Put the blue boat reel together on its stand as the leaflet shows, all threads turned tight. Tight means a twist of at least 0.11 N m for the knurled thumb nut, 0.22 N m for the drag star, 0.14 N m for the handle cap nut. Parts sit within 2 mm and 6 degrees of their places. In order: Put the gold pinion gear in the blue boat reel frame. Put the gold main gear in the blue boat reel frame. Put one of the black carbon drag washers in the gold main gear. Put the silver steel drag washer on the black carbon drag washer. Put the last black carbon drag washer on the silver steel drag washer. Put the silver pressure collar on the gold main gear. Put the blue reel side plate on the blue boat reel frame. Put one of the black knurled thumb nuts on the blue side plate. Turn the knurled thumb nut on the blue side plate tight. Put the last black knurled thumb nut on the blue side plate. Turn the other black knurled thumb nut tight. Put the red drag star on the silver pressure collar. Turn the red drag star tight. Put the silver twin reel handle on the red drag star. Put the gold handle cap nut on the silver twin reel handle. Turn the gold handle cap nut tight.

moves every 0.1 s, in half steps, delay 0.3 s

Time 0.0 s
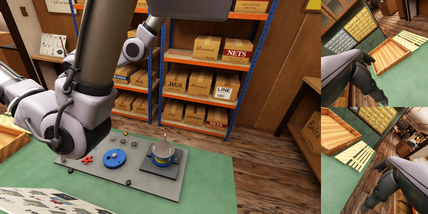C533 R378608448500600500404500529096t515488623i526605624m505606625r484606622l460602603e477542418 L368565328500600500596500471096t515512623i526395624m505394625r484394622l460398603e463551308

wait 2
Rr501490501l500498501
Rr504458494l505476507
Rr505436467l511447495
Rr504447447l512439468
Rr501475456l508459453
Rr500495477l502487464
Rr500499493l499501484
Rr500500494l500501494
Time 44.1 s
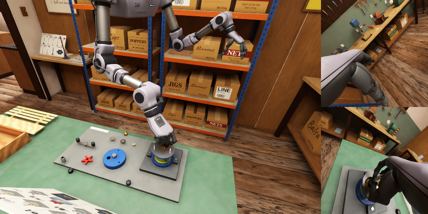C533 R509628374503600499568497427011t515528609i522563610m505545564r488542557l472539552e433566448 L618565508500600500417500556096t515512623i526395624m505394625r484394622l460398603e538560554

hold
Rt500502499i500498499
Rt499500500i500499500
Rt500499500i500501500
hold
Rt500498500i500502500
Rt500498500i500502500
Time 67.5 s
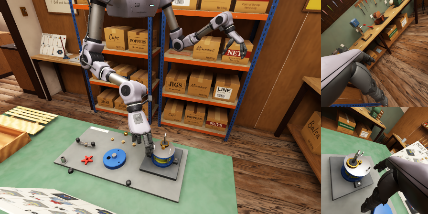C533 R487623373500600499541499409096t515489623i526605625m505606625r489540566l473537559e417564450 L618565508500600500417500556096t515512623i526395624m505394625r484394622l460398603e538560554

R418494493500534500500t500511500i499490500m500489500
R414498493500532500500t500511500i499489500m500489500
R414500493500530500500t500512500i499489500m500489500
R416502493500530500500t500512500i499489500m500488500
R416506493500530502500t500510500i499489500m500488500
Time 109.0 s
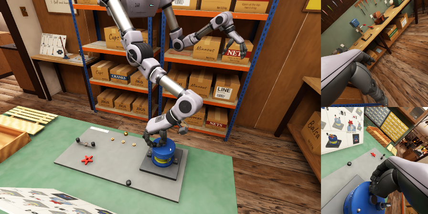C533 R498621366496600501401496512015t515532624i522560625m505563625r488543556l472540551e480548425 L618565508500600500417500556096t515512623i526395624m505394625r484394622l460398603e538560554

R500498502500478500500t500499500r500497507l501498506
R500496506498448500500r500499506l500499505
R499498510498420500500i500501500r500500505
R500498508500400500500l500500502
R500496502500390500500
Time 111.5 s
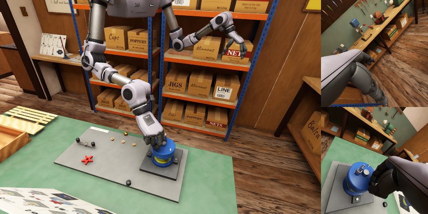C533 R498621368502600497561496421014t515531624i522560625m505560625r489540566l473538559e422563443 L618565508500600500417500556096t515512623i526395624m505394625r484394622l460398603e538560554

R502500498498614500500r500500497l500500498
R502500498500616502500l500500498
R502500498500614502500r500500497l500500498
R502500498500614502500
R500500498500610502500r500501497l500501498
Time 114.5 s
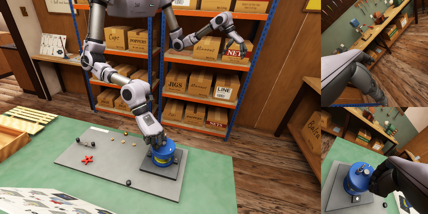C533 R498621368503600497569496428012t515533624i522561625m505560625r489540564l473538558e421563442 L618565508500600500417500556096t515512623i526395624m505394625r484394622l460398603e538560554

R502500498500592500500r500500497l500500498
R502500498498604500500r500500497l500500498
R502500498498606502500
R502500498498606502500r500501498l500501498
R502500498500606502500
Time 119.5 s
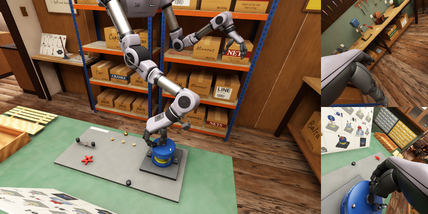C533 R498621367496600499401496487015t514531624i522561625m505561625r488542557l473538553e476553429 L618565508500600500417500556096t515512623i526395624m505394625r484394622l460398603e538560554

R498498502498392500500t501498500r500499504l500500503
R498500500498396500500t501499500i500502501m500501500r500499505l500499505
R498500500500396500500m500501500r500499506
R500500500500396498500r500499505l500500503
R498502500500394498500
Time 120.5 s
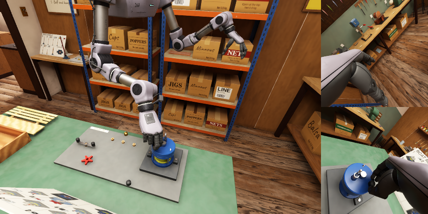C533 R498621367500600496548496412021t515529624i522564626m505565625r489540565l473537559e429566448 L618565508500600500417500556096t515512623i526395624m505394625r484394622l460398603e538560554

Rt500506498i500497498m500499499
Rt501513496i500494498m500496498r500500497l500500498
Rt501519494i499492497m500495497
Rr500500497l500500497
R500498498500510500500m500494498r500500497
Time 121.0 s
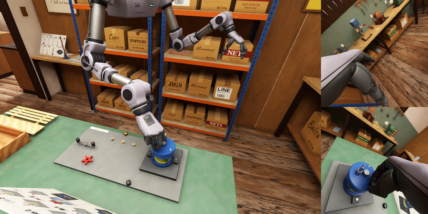C533 R498621368503600496569495428014t515531624i522559625m505560625r489540566l473538560e422563442 L618565508500600500417500556096t515512623i526395624m505394625r484394622l460398603e538560554

R500498498500532500500r500500497l500500498
R500500498500558500500l500500498
R500500498500584500500t502512496i499494498m500497498r500501497l500500498
R500500498500598500500l500500498
R500500498500604500500t502514496i499493498m500496498r500501497l500501498
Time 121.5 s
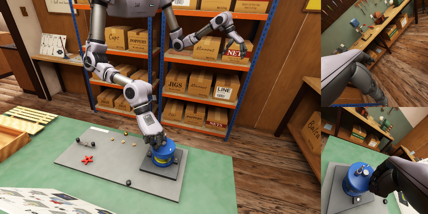C533 R498621368502600496561496421011t515533624i522559625m505559624r489540561l473538556e423564444 L618565508500600500417500556096t515512623i526395624m505394625r484394622l460398603e538560554

R500500498500606502500t502516495i499492497m500495498r500501498l500501498
R500500498500606502500i499491497m500494498r500501498l500501498
R500500498500604502500r500501499l500501498
R498500498500606504500r500501499
R498500498502604502500
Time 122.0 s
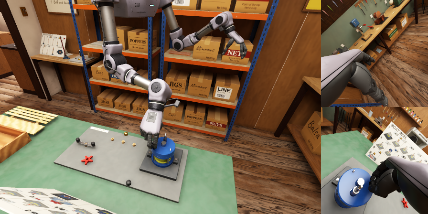C533 R498621368500600496467497406011t515533624i522559625m505560624r488541557l473538553e445567450 L618565508500600500417500556096t515512623i526395624m505394625r484394622l460398603e538560554

R498500500502606502500
R498500500502600502500t501510497i500495498m500496498l500501500
R498500500502584502500t500502500i500499500m500499500l500501500
R498498502502548500500t500499500i500501500m500501500l500499500
R500496502502496500500l500499500
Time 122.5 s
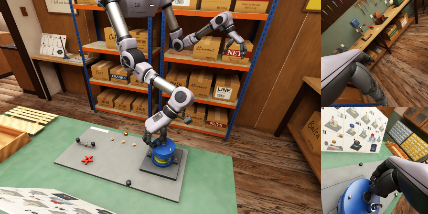C533 R498621367497600498406496467011t515533624i521559625m505559624r488543556l472539551e470558436 L618565508500600500417500556096t515512623i526395624m505394625r484394622l460398603e538560554

R500496502502448500500t501500500i500501500m500501500
R500498502502416500500t501499500i500501500
R500498502500400500500t500497500i500503500m500503500
R500498502500394500500
R498498502500396500500t500498500i500504500r500498504l500499503
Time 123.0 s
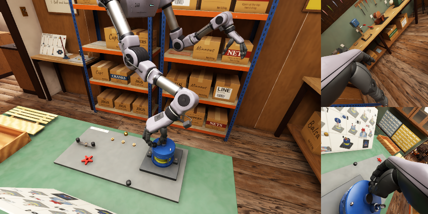C533 R498620367496600499402496480015t515531624i522561625m505561625r488543556l473539551e475554431 L618565508500600500417500556096t515512623i526395624m505394625r484394622l460398603e538560554

R498498500498392500500m500502500r500499505l500499505
R498500502498392498500r500499505l500500506
R500500502500392498500r500499506l500499505
R498500500498394498500r500499505
R500502498498392498500r500499504l500499502
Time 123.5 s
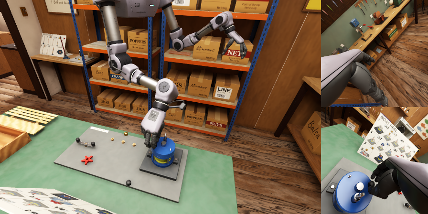C533 R498620367497600497463496407022t515528624i522565625m505565625r488541560l473538555e452566448 L618565508500600500417500556096t515512623i526395624m505394625r484394622l460398603e538560554

R498504500500400498500t500503500i500497500m500498501r500500502
R500502498500418498500t500505500i499495500m500496501
R500502498500442498500t500505500i499495500m500496500
R500500500500472498500t500501500i500495500m500494500
R500500500t500504499i500498499m500498499
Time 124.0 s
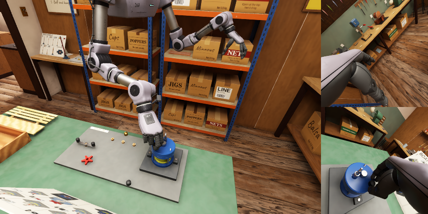C533 R498621368501600496547496412021t515528624i522565625m505565625r489540565l473537559e427565447 L618565508500600500417500556096t515512623i526395624m505394625r484394622l460398603e538560554

Rt501510497i500496498m500497498r500500498l500501498
Rt502517494i500493497m500495496r500500497l500500497
R500500500500510498500
R502500498500532498500t501516495i499492498m500494498r500500497l500500498
R502500498500558500500r500500497l500500498
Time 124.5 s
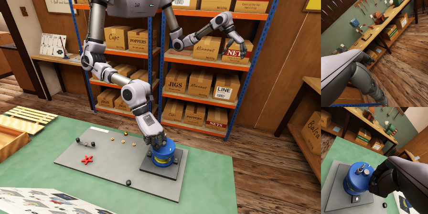C533 R498621368502600496569496428013t515532624i522560625m505559624r489540565l473538558e421563442 L618565508500600500417500556096t515512623i526395624m505394625r484394622l460398603e538560554

R502500498500584500500l500500498
R502500498500598500500i499492497r500500497l500500498
R502500498500606502500t503516495l500501498
R502500498500608502500
R502500498498606502500r500501498l500501498
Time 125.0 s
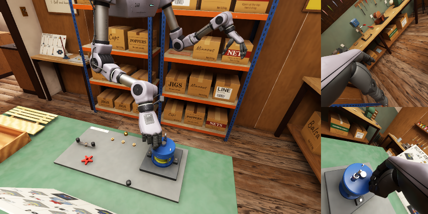C533 R498621368502600496535496406011t514533624i522560625m505559624r489540561l473537555e429566448 L618565508500600500417500556096t515512623i526395624m505394625r484394622l460398603e538560554

R500500498498604502500
R500500498500606502500
R500500498502606502500m500495498r500501499l500501499
R500498498502608502500
R500498498502598502500t502510498i500495499m500497499
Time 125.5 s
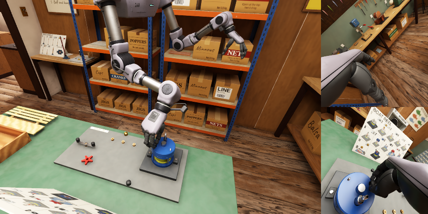C533 R498621367498600496433496426011t514533624i522559625m505559624r488541557l473539552e456565446 L618565508500600500417500556096t515512623i526395624m505394625r484394622l460398603e538560554

R498498498502584502500t500501500i500499500m500499500r500499500l500499500
R498498500502550502500t500499500i500500499m500500499l500499501
R500498500500496500500i500501500m500500499
R500496500500448500500t501500500i500501500m500501500
R500496502502416500500t501499500i500501500
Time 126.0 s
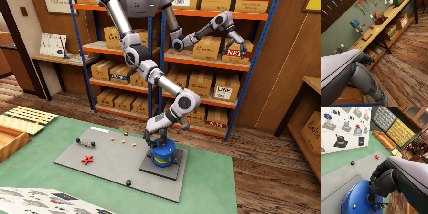C533 R498621367496600500400496503013t514532624i522560625m505560625r488541557l473539551e477552429 L618565508500600500417500556096t515512623i526395624m505394625r484394622l460398603e538560554

R500496502500400500500t500497500i500503500m500503500
R498498502500396500500
R498500502500394500500t500498500r500500502l500500501
R500500500498396500500m500502500r500499505l500499504
R498500502498396500500i500501500m500502501r500499506l500499505
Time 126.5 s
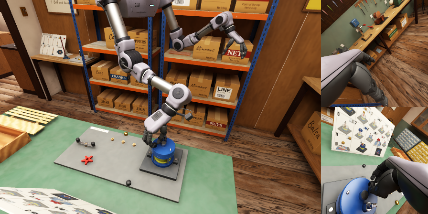C533 R498620367497600498418496443018t515530624i522563625m505562625r488541557l473539552e467560439 L618565508500600500417500556096t515512623i526395624m505394625r484394622l460398603e538560554

R498500502500392498500r500499506l500499505
R498500500500394498500i500501500r500500504l500500504
R500502500500394498500r500500503
R500506500500402498500t500503500i500497500m500497500
R498506500500418498500t500505500i500495500m500495500
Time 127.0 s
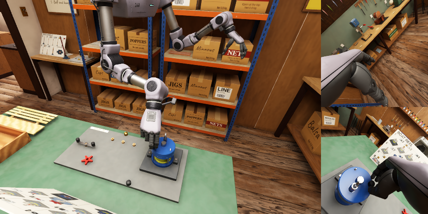C533 R498620368499600496502496400022t515528624i522565625m505565625r489540564l473537558e441567450 L618565508500600500417500556096t515512623i526395624m505394625r484394622l460398603e538560554

R498504498500444496500m500495500
R500502500500472496500t500505500i500495500m500495500
Rt501504499i500499499m500499499
Rt501510497i500496499m500497498r500501498l500500498
R500500498502500500500t502516494i500494497m500495496r500500497
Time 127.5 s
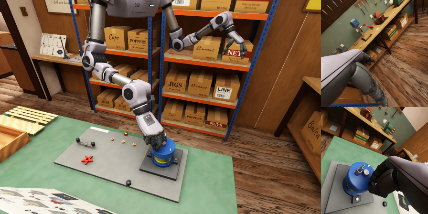C533 R498621368502600496568495427015t515531625i522561625m505560625r489540566l473538559e422564443 L618565508500600500417500556096t515512623i526395624m505394625r484394622l460398603e538560554

Rt501514496m500495498l500500497
Rt501512496i499493498m500495498r500500497
R502500498500510500500t501514496i499492498m500494498r500500497l500500498
R502500498500532500500t501516495m500493498l500500498
R504500498500558500500m500494498r500500497l500500498
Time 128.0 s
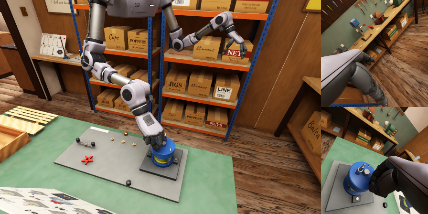C533 R498621368503600497569496428011t515533624i522560625m505559624r489540563l473538557e421563442 L618565508500600500417500556096t515512623i526395624m505394625r484394622l460398603e538560554

R502500498500582500500t502517494l500500498
R502500498498600500500r500501497l500501498
R502500498498606502500
R502500498500606502500
R502500498500608502500r500501499l500501498
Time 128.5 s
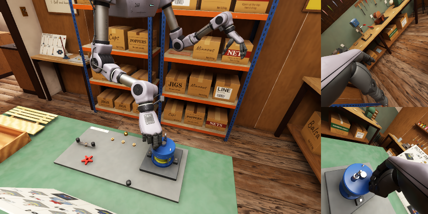C533 R498621368502600497535496406011t514533624i522559625m505558625r489540559l473538554e430566448 L618565508500600500417500556096t515512623i526395624m505394625r484394622l460398603e538560554

R502500498498608502500
R500500498498608502500
R500500498500606502500r500501499l500501499
R500500498502608502500
R500498498502600502500t502510497i500495498m500496498
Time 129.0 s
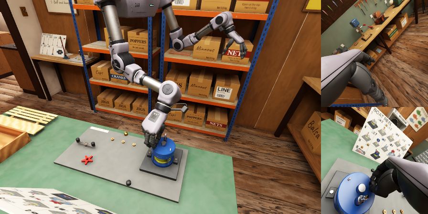C533 R498621367498600497433496426011t514533624i522559625m505559625r488542557l472539551e456565446 L618565508500600500417500556096t515512623i526395624m505394625r484394622l460398603e538560554

R500498500500584502500t501501500i500499500m500499500r500499501l500499500
R500498500500550500500t500499500i500501500m500500499
R500496500502496500500t500499500m500500499
R500496502502448500500t500499500i500501500m500500499
R500498504500416500500t500499500m500501500
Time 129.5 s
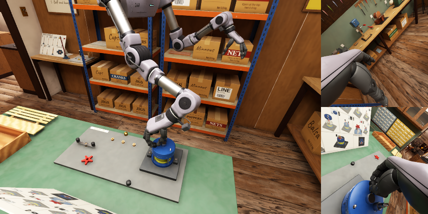C533 R498621367496600499400496502013t513533624i522560625m505561625r488542556l472540551e477552429 L618565508500600500417500556096t515512623i526395624m505394625r484394622l460398603e538560554

R500498502500402500500t500496500i500503500m500503500
R500498502500396500500i500503500
R500498502498396500500t501498500m500503500r500500502l500500502
R498500502498394500500i500502500r500499505l500499504
R498500500498394500500t501500500r500499505l500499504
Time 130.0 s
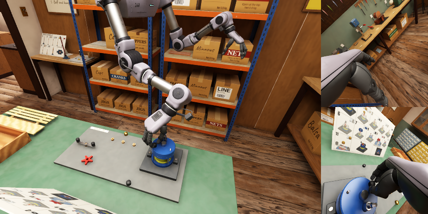C533 R499620367497600498417496444018t513530624i522563625m505563625r488542557l472539551e467560439 L618565508500600500417500556096t515512623i526395624m505394625r484394622l460398603e538560554

R498500500500392500500t501500500r500499506l500499505
R498502500500396498500r500499505l500499505
R498504500500396496500
R498504500500402498500t500502500i500497500m500498500r500500502
R498504500500422498500t500504500i500495500m500496500l500500501
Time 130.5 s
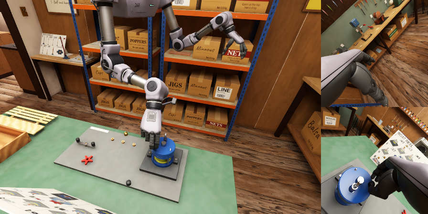C533 R498620367498600496503496400022t514529624i522565625m505565625r489540563l473538556e441567450 L618565508500600500417500556096t515512623i526395624m505394625r484394622l460398603e538560554

R500504500500446496500i500495500m500496500
R500502500500472498500t500499500i500495500m500496500
R500502498502490498500t500501500i500499500m500501500
Rt501506498i500497499m500499499r500500499l500500499
Rt501510497i500496498m500498498r500500497l500500497
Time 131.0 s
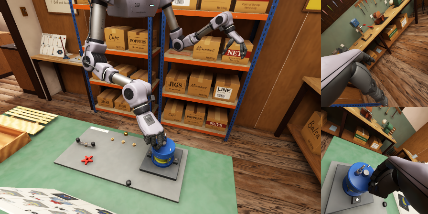C533 R498621368502600496568495427016t515531624i522561625m505561625r489540566l473537559e422564443 L618565508500600500417500556096t515512623i526395624m505394625r484394622l460398603e538560554

R498500500500510500500t501508498i500498499m500498499
R500500500500534500500t500508498i500497498m500498499r500500497
R500502500500558500500t500509498i500495499m500498500r500500497l500500498
R500502498500582500500t501510497i500494498m500497499l500500498
R500500498500598502500t502511497m500496499r500500497l500500498
